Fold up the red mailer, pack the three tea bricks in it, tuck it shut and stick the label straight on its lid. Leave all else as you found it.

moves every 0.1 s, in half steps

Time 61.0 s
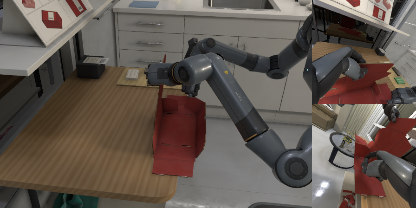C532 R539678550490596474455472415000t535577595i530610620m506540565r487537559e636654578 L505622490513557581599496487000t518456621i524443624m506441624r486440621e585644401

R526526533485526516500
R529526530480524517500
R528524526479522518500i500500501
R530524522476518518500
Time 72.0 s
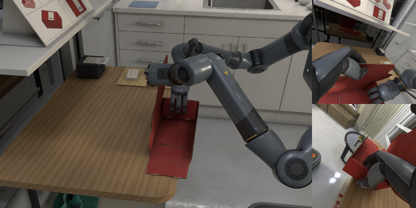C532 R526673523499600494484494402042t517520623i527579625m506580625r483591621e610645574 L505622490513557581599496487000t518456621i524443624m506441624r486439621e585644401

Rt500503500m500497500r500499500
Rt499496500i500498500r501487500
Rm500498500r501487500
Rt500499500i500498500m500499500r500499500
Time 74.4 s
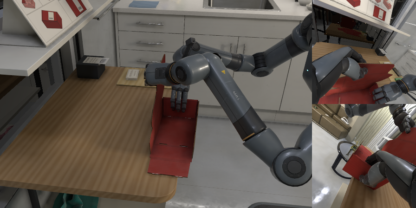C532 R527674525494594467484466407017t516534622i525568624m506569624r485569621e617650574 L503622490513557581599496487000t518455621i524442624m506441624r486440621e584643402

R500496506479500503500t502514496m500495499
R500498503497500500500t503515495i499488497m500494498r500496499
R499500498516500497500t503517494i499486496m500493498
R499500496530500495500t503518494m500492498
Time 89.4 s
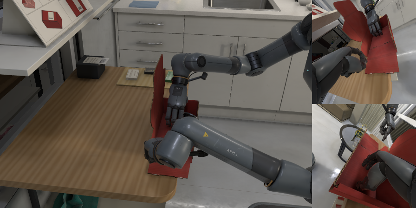C532 R523678508500600501473501404052t517512624i527582625m506580625r484581621e606646568 L501671435493598520533521408000t536422595i530390620m506460564r487462559e596641383

L431532537t499500499
L444528560
L476518566
Ri500496500 L519508542498498501500
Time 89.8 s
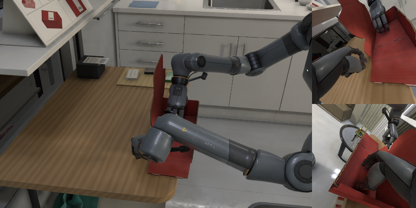C532 R523678508500600501473501404052t517512624i527582625m506580625r484581621e606646568 L492676447493598520533521408000t535422594i530390620m506460564r487462559e586640394

L550500517497496500500
Ri499495500m500504501 L563494505492492497500
L567490513488488495500
Ri499495500 L565488528483484493500i500501501
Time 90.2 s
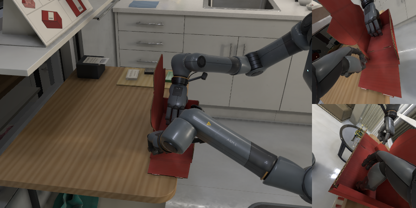C532 R523678508500600501473501404052t517512624i527582625m506580625r484581621e606646568 L504675448494599514539515409000t535422594i530390620m506460564r487462559e595644387

L557486543481482490500
Ri499494500 L543488555484482490500i500500501
L529494563486482491500i500499500
Rm500505501 L511498567493480495500
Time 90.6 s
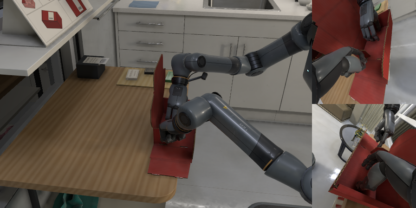C532 R523678508500600501473501404052t517512624i527582625m506580625r484581621e606646568 L515672461500600500554500416000t535422594i529391622m506460564r487462559e597645388

L499500562499480498500i500498499
Ri499494499m500505500 L491502548502484499500i500498499
Ri499493499m500505500 L485504534500484500500
L484504527500484500500i500498499
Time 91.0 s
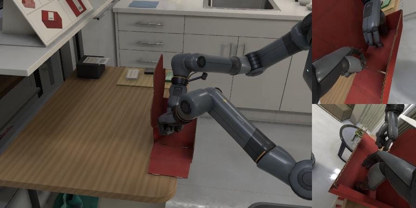C532 R523678508500600501473501404053t517512624i527582624m506582624r484581621e606646568 L513672470500600500565500424000t535422594i529391621m506460564r487462559e594648395

L490502519
Ri499493500m500503501 L503500492500506500500i500498499
L515498466500520500500
L513500448500522500500
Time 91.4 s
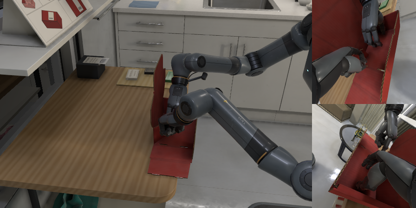C532 R523678508500600501473501404053t517512624i527581624m506583624r484581621e606646568 L515672467500600500559500420000t535422594i530389620m506460564r487462559e594647393

Rm500502501 L505502445501520502500i500499499
Ri499493500m500502501 L496504445504518502500
L494508442507518502500i500501500
Rm500501502 L496512435514520507500i500501501
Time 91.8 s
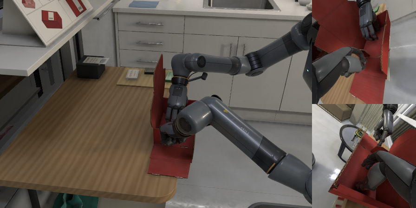C532 R523678508500600501473501404052t517512624i527581625m506582624r484581621e606646568 L515673454498600505547505412000t535422594i530389620m506460564r487462559e598645386

Ri499493500 L503516431519522510500
Rm500501501 L513520427521524508500e547504472
L524518428518526505500
Ri500499500m500500501 L546512431514528504500
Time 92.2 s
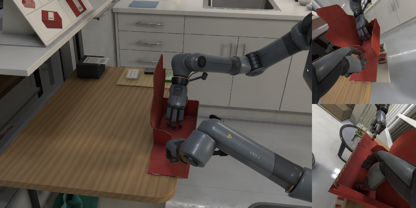C532 R523678508500600501473501404050t517512624i526576625m506583625r484581621e606646568 L519676439494598520529521407000t535422594i530390621m506460564r487462559e608645379

Ri500501501 L563506439510528502500
Ri500502501 L582500460506524500500
Ri500503500m500499501 L579498481500518500500
Ri500504500 L547498496499512498500
